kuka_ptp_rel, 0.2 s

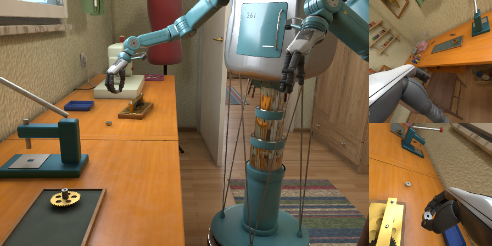R joints -4 55 3 76 71 -43 -24, 401 -554 114, -2 0 -100, 100 5 -2, 18, tips 15 30 124, 23 63 125, 6 64 125. L joints 7 39 -4 132 24 -94 36, 406 318 269, 0 0 -100, -98 -20 0, 96, tips 15 12 123, 21 -106 124, 4 -106 125. Torso joints 422. Base. Camera 1175 748 413, -65 -70 -29, -74 67 2

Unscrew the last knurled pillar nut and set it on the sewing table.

R: PTP_REL {A1 10.52, A2 -7.50, A3 -3.59, A4 -3.01, A5 -22.59, A6 -3.09, A7 23.30}
R: GRIP(3.4)
L: PTP_REL {A1 -0.05, A2 -0.05, A3 -0.10, A4 -0.11, A5 -0.12, A6 0.13, A7 -0.01}
SET_torso({t1 0.8})
